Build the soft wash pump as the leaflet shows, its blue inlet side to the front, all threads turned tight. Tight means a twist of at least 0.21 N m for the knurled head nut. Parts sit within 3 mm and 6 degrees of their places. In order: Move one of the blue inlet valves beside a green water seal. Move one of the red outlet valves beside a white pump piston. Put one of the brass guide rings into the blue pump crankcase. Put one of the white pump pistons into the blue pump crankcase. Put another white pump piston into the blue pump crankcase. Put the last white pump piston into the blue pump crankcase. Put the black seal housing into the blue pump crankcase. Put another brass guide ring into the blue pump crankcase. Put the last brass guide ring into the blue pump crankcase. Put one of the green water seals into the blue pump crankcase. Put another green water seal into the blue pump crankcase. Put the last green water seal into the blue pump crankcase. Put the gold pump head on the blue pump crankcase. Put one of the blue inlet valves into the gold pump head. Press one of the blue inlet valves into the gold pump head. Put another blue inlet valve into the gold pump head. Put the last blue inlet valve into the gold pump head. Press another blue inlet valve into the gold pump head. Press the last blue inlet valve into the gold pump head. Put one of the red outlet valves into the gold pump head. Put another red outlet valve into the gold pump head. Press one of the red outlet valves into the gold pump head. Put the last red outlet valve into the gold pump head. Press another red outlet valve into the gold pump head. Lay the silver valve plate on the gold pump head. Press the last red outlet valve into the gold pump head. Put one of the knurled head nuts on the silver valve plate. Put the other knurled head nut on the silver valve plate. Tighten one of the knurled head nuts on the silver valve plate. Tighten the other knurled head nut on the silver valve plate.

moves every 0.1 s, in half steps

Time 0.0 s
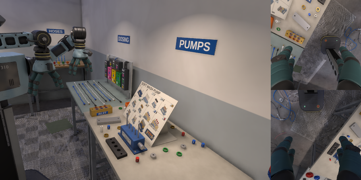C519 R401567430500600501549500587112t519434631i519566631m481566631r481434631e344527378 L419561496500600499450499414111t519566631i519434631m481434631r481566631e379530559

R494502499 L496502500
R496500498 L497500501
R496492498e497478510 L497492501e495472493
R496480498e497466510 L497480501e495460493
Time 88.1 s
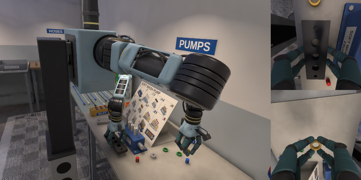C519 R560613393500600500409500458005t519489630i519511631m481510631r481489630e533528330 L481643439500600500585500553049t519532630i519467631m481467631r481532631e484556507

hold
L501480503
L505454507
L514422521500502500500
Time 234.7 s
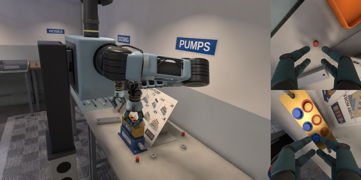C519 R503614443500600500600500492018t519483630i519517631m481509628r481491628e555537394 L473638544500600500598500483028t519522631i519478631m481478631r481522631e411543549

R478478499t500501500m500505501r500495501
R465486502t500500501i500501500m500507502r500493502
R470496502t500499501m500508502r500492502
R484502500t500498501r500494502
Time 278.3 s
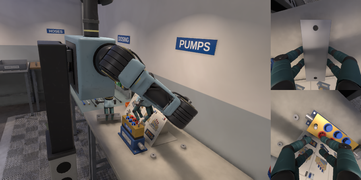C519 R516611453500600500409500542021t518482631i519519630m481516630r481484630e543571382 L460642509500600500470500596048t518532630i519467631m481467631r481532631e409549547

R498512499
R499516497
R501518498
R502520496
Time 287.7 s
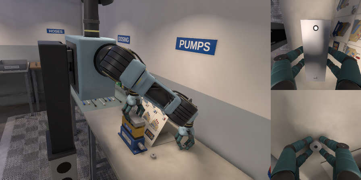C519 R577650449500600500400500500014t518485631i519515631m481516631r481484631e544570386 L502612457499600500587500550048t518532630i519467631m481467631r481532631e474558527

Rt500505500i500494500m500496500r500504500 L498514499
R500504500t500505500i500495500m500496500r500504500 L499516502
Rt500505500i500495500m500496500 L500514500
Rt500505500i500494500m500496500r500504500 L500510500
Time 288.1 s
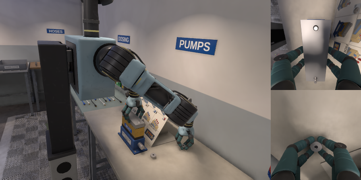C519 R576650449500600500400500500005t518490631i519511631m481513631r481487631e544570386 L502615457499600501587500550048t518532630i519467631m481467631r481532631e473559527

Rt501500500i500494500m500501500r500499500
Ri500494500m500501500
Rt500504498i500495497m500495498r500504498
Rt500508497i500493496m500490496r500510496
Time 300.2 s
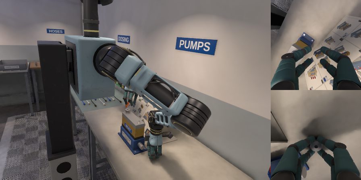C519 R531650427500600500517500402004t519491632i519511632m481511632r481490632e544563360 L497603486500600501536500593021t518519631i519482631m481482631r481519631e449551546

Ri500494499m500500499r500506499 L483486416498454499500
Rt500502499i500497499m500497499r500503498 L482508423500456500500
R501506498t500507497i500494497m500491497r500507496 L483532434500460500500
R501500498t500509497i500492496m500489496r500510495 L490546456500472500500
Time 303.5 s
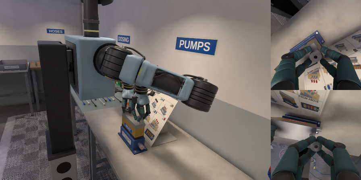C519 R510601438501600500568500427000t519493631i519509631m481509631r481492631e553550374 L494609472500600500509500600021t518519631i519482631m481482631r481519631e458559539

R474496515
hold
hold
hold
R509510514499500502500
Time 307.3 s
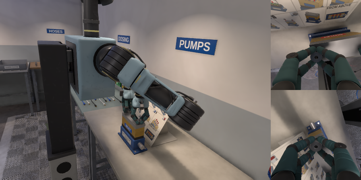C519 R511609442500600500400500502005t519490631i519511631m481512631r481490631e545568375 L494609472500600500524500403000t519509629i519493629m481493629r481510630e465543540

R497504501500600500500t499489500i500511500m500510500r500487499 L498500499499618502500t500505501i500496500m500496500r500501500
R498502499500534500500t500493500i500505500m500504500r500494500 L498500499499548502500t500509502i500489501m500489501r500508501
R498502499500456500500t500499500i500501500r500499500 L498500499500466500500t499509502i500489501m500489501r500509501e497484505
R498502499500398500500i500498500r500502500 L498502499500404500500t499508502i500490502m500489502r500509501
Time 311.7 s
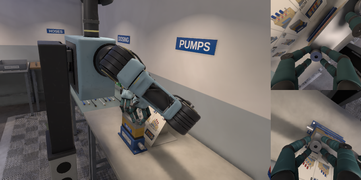C519 R511609442500600500413500550023t519481632i519520631m481519631r481481631e543571375 L494609472500600500466500406023t519520631i519481631m481481631r481519631e466540540

R498502499500434500500 L499502497500434500500
R498502499502396501500 L501502498500398500500
R498504499502372501500 L501502498500376500500
R498502499500364500500 L500502500500368500500
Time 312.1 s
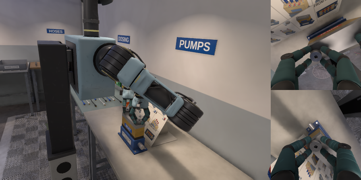C519 R511609442500600500400500505021t518482631i519519631m481519631r481481631e545567375 L494609471500600500511500401022t519519631i519481631m481481631r481519631e466542540

R498502499500362500500 L498502499500364500500
R500502500500362500500 L498502499500364500500
R500502500500360500500 L498504499500364500500e492508502
R500502500500360500500 L498504499500364500500
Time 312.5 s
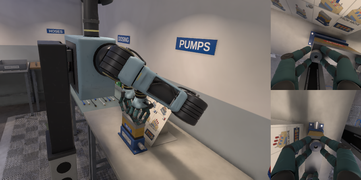C519 R511609442500600500426500432021t518482631i519519631m481519631r481481631e548562376 L494609472500600499577500437022t519519631i519481631m481481631r481519631e463546541

R498502499500360500500 L501504498503364499500
R498502499500362500500 L499502497502362501500
R498502499500362500500 L499502497500362500500
R498504499500360500500 L498502499500364500500
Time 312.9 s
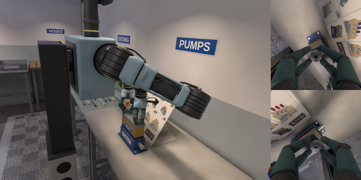C519 R511609442500600500497500400021t518482631i519519631m481519631r481481631e551558377 L494609471500600500600500509022t519519631i519481631m481481631r481519631e462550540

R497502501500360500500 L500504500500364500500e493510501
R499502502500360500500t500505500i500495500m500495500r500505500e518452512 L500504500500364500500t500494500i500505500m500505500r500495500
R500502500499362502500 L500504500502364501500
R500504500499362502500t500505500i500495500 L498502499502364501500t500494500i500505500m500505500r500495500
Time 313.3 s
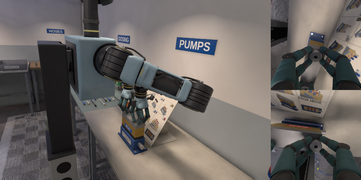C519 R510609442500600500569500428015t518485631i519516631m481516631r481484631e553553379 L494609472500600500565500576015t519515631i519484631m481484631r481516631e460554540

R498502499500362500500t500505500i500495500m500495500r500505500 L499502497500364500500t500495500i500505500m500505500r500495500
R498502499i500495500m500495500r500504500 L499502497501410498500t500498500i500503500m500502500r500497500
R498504499500492500500t500502499i500497499m500497499r500503499 L498504499500492500500t500496498i500506498m500506498r500494498
R500504500500570500500t500506498i500491497m500492497r500509497 L498504499500568500500t500491496i500512495m500512495r500489495
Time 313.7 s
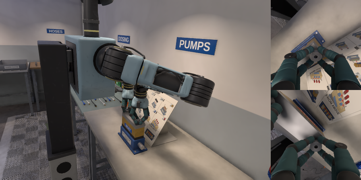C519 R510609442500600500597500474006t518489631i519512631m481512631r481488631e554549380 L494609472500600500517500599007t519511631i519488631m481488631r481512631e458558539

R500504500500616500500t500507497i500489495m500489495r500511495 L498504499500614500500t500490496i500514494m500514494r500486494
R498504499500634500500t500508497i500489495m500488495r500511495 L498502499500630500500i500513494m500513494r500487494e519456508
R498502499500640500500t500508496i500490495m500488495r500511495 L498502499500634500500t500493497i500513494m500513494r500486494
R498502499500640500500i500489495m500488495r500511495 L500502500500636500500r500487494
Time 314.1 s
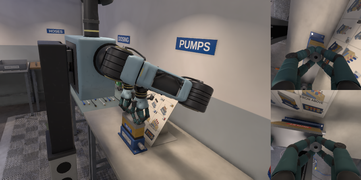C519 R511610442500600500558500418000t519492630i519508630m481509630r481492630e552554379 L494610471500600500575500566000t519506629i519492630m481492630r481509630e460554540

R498502499500640500500i500490495m500489495 L500502500500636500500i500511495m500511495r500488495
R498502499500640500500t500507497i500489495m500489495r500512495 L498502499500636500500t499495498i500510495r500489495
R498502499501640498500t499508497i500488495m500488495 L498502499500636500500t499496498i500509496m500509496r500490496e515454506
R498502499501640498500 L500502500500636500500
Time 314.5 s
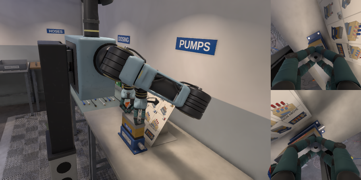C519 R511610442500600500482500402000t519492630i519507629m481508630r481492630e550559377 L494610471500600500600500495000t519506629i519492630m481492630r481509630e462549540

R497502501500640500500 L500502500498636499500i500508496m500508496r500491496
R497502501500640500500t499507497i500490495m500489495r500511495e493516501 L500502500500636500500t499497499m500508497
R499502502500640500500t499505498i500492496m500491496r500509496 L498502499500636500500
R500502500500640500500t499504498i500494497m500493497r500507497 L498502499500636500500t499496498i500509496m500509496
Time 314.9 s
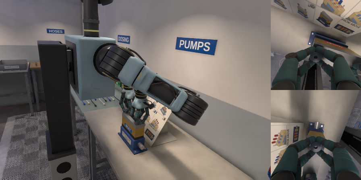C519 R511610442500600500417500444000t519492630i519507630m481508630r481492630e548563376 L494610471500600500568500426000t519507629i519491630m481491630r481509630e464545540

R498502499500640500500t499503499i500495498m500494498r500506498 L498502499500636500500
R498502499500640500500t500502499i500496498m500495498r500504498 L498502499500636500500t500497499i500507497m500507497r500492497
R498502499500640500500t500497500i500502499m500501499r500499499 L498502499500636500500t500503500i500500499m500500499r500499499
R498502499500592500500t500492501i500508501m500507501r500492501 L498500499499590502500t500510502i500493501m500492501r500506501
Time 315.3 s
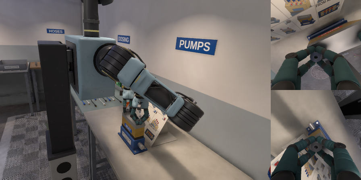C519 R511610442500600500402500519001t519491630i519509630m481510630r481491630e544569374 L494610471500600500497500400000t519507629i519491630m481491630r481510630e466541540

R498502499500508500500t499490501i500510501m500509501r500490501 L498502499500508500500t499511502i500490502m500490502r500509501e501478503
R497502501500430500500t499491501i500510501m500509501r500490501 L498502499500432500500t499511502i500490502m500490502r500509501e495490504
R497502501500384500500t500496500r500493501 L500502500500386500500i500494501m500494501r500506501
R499502502500368500500t500499500i500502500m500502500r500498500 L500502500500368500500t500502500i500498500m500498500r500502500
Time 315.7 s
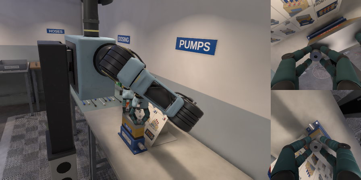C519 R510610442500600500400500504021t518481631i519519631m481519631r481481631e545567375 L494609471500600500511500401021t518519632i519481631m481482632r481519631e466541540

R500502500500362500500 L500504500500364500500
R500502500500362500500 L500504500501364498500
R498502499500360500500 L498504499500364500500t500499500
R498502499500360500500 L499502497500364500500e494504503
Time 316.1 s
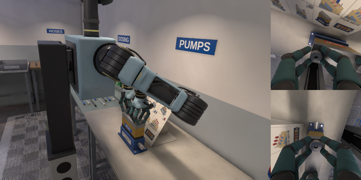C519 R511609442500600500426500432021t519481631i519519631m481519631r481481631e548562376 L494609472500600500577500437021t519519631i519481631m481481631r481519631e464546540

R498504499500360500500 L499502497500364500500
R498504499500362500500 L498502499502364501500
R500502500500362500500 L498502499502364501500
R500502500500362500500e520452513 L498504499500364500500
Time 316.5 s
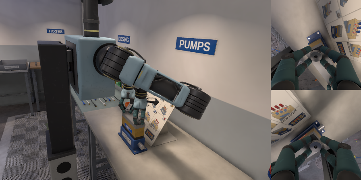C519 R510610442500600500497500400021t519481631i519519631m481519631r481481631e551558377 L494609472500600500600500509021t519519631i519481631m481481631r481519631e462550540

R500502500500360500500 L501504498501364498500
R499502502500360500500t500505500i500496500m500495500r500504500 L500504500501364498500t500494500i500505500m500506500r500495500
R497502501500360500500 L498502499500364500500
R498502499500362500500t500505500i500496500m500495500r500504500 L498502499500364500500t500494500i500505500r500495500
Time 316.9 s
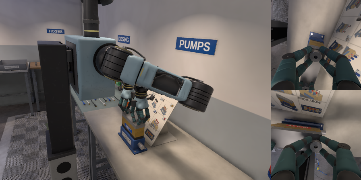C519 R510610442500600500569500428015t519485631i519517631m481516631r481483631e553552379 L494609472500600500565500576014t519515631i519484631m481485631r481516631e460555540

R498502499500362500500t500505500i500496500m500495500r500504500 L499502497500362500500t500495500i500505500m500505500r500495500e495512497
Ri500496500m500495500r500504500 L501504498500408500500t500497499i500503499m500503499r500497499
R500504500499492502500i500496500r500504500 L500504500500492500500t500494498i500508497m500509497r500492497
R500504500499570502500t500502499i500498499m500497498r500502499 L500504500500568500500t500491496i500512495m500514494r500488495
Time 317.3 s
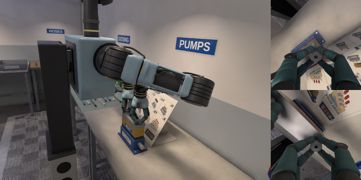C519 R510610442500600500597500475007t519489631i519513631m481512631r481488631e554549380 L494609472500600500517500599005t519510631i519489630m481489631r481512630e458557539

R500504500500618500500t500506498i500492497m500491496r500508497 L498504499500614500500t500490496i500514494m500515493r500486494
R498504499500634500500t500509496i500489495m500486494r500512495 L498502499500630500500t500493497i500511495m500512494r500489495
R498504499501638498500t500510496i500488495m500486494r500513495 L498502499500634500500t499494497i500512495m500512495r500489495
R498502499501640498500t500510496i500489495m500486494r500512495 L498502499500636500500t499495498i500510496m500510496r500491496
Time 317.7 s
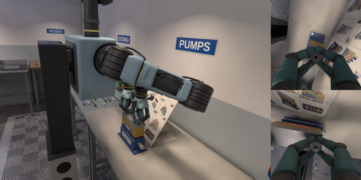C519 R511610442500600500558500419001t519492630i519509629m481508630r481492629e552554379 L494610471500600500575500566000t519506630i519491630m481493630r481508629e460554540

R497502501501640498500t499508497i500490496m500488495r500510496 L500502500500636500500t499496498i500508497m500508497r500493497e519452508
R498502499500640500500t499507497i500492496m500489495r500509496 L500502500500636500500t499497499i500507497m500507497r500494498
R498502499500640500500t499506497i500493497m500491496r500507497 L500502500500636500500i500506498m500506498r500495498
R500502500500640500500t499505498i500495498m500493497r500505498e495512497 L500502500500636500500t499498499i500505498m500505498
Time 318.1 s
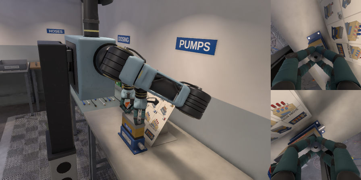C519 R510610442500600500482500402000t519492630i519508629m481508630r481492630e550559377 L494610471500600500600500495000t519507630i519491630m481493630r481508630e463549540

R500502500500640500500t499504498i500496498m500494497r500504498 L500502500500636500500t499498499i500504498r500496498
R500502500500640500500 L500502500500636500500t499499500i500504499m500504499r500497500
R498502499500640500500i500497499m500495498 L500502500498636499500t499499500i500503499m500503499r500498500
R498502499500640500500i500496498m500494497 L500502500498636499500
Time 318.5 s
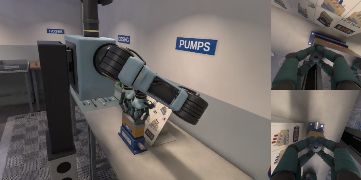C519 R511610442500600500417500444001t519492630i519509629m481508630r481491630e548563376 L494610471500600500568500426001t519508630i519491630m481492631r481509630e464545540

R498502499500640500500t500505498i500494498m500492497r500506498 L500502500500636500500t499499500m500503499
R498502499500640500500t500503499i500497499m500496498r500503499 L500502500500636500500t499500500i500501499m500502499r500499499e511454501
R498502499500640500500t499500500i500500499m500499500r500499500 L501502498500636500500t499504500i500497500m500497500r500503500
R498502499500616500500t500498500i500502500m500502500r500498500 L499502497500614500500t499509500i500492500m500491500r500507500
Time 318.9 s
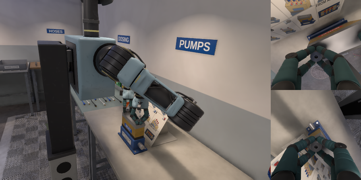C519 R511610442500600500402500519002t519491630i519509630m481509630r481491630e545568374 L494610472500600500497500400002t519509631i519490630m481491631r481510630e466541540

R498502499500574500500t500496500i500504500m500504500r500496500 L499502497500572500500t499510501i500491501m500490501r500508501
Rt500492500i500508501m500508500r500492501 Lt500509501i500492501m500491501r500508501
R498502499500512500500t500491500i500510501m500509500r500490501 Lt500504500m500495500
Rt500494500i500509501r500490501 Lt500501500i500498500m500498500r500502500
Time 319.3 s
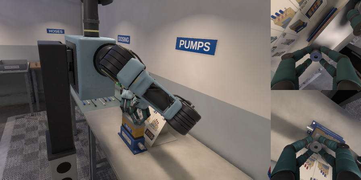C519 R511610442500600500413500550016t519484631i519516630m481516631r481485630e543571374 L494610471500600500466500406021t519519631i519482631m481482631r481518631e467539540

Ri500503501m500503501r500496501
R499502502500494500500m500501500 L500502500500494500500
R499502502500456500500r500501500 L500502500500458500500
R500504500500414500500i500499500 L498502499500416500500
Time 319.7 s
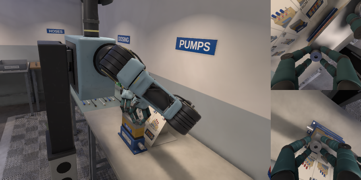C519 R511610442500600500410500544022t519481631i519519631m481519631r481480631e543570374 L494609471500600500471500404021t519519631i519481631m481481631r481519631e467539540

R500504500500382500500r500501500 L498504499500384500500
R500504500500368500500 L498504499500370500500
R498502499500362500500 L498504499500364500500
R498502499500360500500 L498502499501364498500e491506504
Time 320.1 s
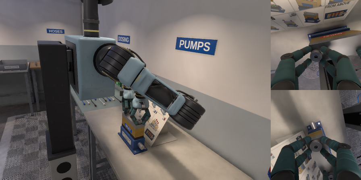C519 R511610442500600500403500476021t519481631i519519631m481519631r481481631e546566375 L494610472500600500539500408021t519519631i519481631m481481631r481519631e465543540

R498502499500360500500 L499502497501364498500
R498502499500360500500 L501502498501364498500
R500502500500362500500 L501504498500364500500
R500502500500362500500 L500504500500362500500
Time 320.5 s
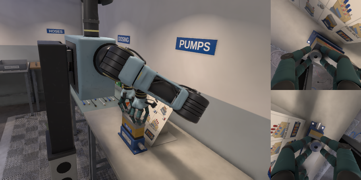C519 R511610442500600500450500413021t519481631i519519631m481519631r481481631e549560376 L494609471500600500592500461021t519519631i519481631m481481631r481518631e463547540

R499502502500362500500 L498504499500362500500e492510502
R498502499500360500500 L498502499500364500500
R498502499500360500500e520450513 L498502499500364500500
R498502499500360500500t500504501i500495500m500496501r500505500 L498502499500364500500t500494500i500504500m500505500r500495500
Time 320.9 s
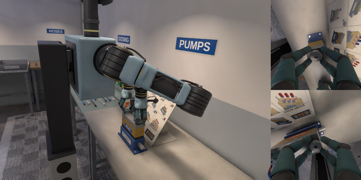C519 R511610442500600500527500404021t519481631i519519631m481519631r481481631e552556378 L494609471500600500593500537021t519519631i519481631m481481631r481519631e461551540

R498504499500362500500 L498504499500364500500
R497504501499362502500t500504500i500495500m500496500r500505500 L501504498500364500500t500494500i500504500m500505500r500495500
R500504500500360500500t500506500i500495500m500494500r500505500 L501504498500364500500t500495500i500504500m500505500r500495500e495512497
R499502502500374500500t500502499i500499499m500497499r500502499 L498502499500378500500i500504500m500505500r500496500
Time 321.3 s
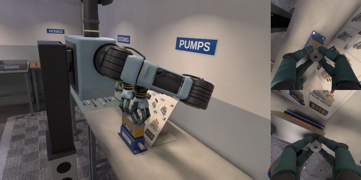C519 R511610442500600500587500451011t519486631i519514631m481515631r481487631e553550380 L494610471500600500540500592011t519512631i519485631m481486631r481513631e459556539

R500502500500448500500t500505499i500494498m500493498r500507498 L498502499500450500500t500499500i500504500
R498504499500534500500t500508497i500488495m500487495r500513495 L498504499500532500500t500497499i500502499m500503499r500497499
R500504500500600500500t500509496i500486494m500486494r500514494 L498504499500594500500t500493497i500507497m500508496r500492496
R500502500500628500500t500506498i500490497m500490496r500510496 L498504499500624500500t500491496i500510495m500512494r500488494
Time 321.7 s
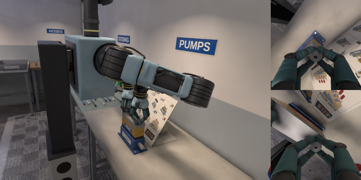C519 R511610442500600500589500455000t519491630i519508629m481508630r481492630e553550380 L494610472500600500537500593004t519509631i519489630m481490631r481510631e459556539

R498502499500638500500t499505497i500491496m500490495r500510495 L498502499500634500500t500494497i500508496m500509495r500490495
R498502499500640500500t499506498i500490496m500489495r500512495 L498502499500636500500t500495498i500508497m500509497e520454506
R498502499501640498500t499507497i500489495m500488494r500513494 L498502499500636500500t500494498i500509497m500510496r500490496
R499502502501640498500m500488494 L498500499500636500500t499493497i500510496m500511495r500488495
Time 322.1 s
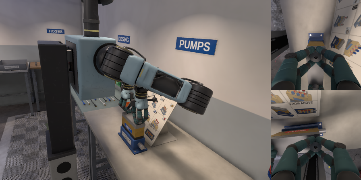C519 R511610442500600500531500405000t519492629i519507629m481508629r481492630e552555378 L494610471500600500591500542000t519507630i519491629m481492630r481509630e461552540

R499502502500640500500m500487494 L498500499500636500500m500510495
R499502502500640500500r500513494 L498500499500636500500t499495498i500508497m500508496r500490496
R500502500500640500500 L498502499500636500500t499496498i500506497m500506497r500492497
R500502500500640500500 L498502499500636500500t499497499i500505498m500505498r500494498
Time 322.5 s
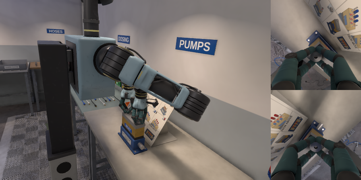C519 R511610442500600500454500411000t519492629i519507629m481508630r481493630e549560376 L494610471500600500594500466000t519507630i519491630m481493630r481509630e463548540

R500502500500640500500e494514499 L498502499500636500500t499498499i500504498m500504498r500495498e513454505
R500502500500640500500 L500500500500636500500i500503499
R500502500500640500500 L500502500500636500500m500503499r500495498
R500502500500640500500t500505498i500492496m500491496r500509496 L500502500500636500500t499498499i500503499r500496498
